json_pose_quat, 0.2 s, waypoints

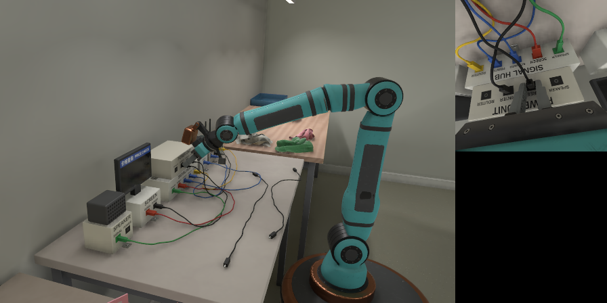R 650 293 124, 67 22 -70, -32 95 0, 19. Camera -219 1263 602, 54 -78 -31, -81 -58 4
{"arm": {"position": [0.650, 0.293, 0.124], "rotation": [0.380, -0.149, 0.911, 0.061], "gripper": 0.019}}

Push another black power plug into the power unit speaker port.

{"arm": {"position": [0.631, 0.287, 0.143], "rotation": [0.380, -0.137, 0.913, 0.056]}}
